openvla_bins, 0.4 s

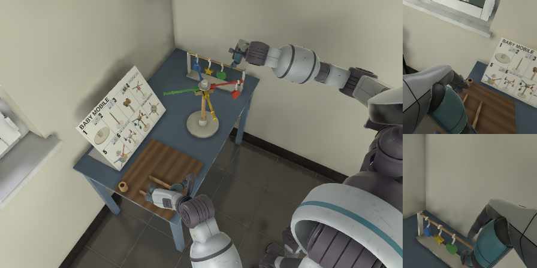R 158 -353 1381, -30 34 89, 19 -89 41, 16, tips 22 32 153, 23 84 155, 9 54 93. L -122 197 1098, 4 -18 98, 98 -19 -8, 119, tips 21 14 152, 30 -130 154, 6 -130 154. Base. Camera 1251, 2 -55 -84

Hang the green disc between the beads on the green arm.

123 100 189 103 139 161 36 128 128 128 128 128 128 128 128 128 128 128 128 128 128 128 255 128 128 128 128 128 128 128 128 128 128 128 128
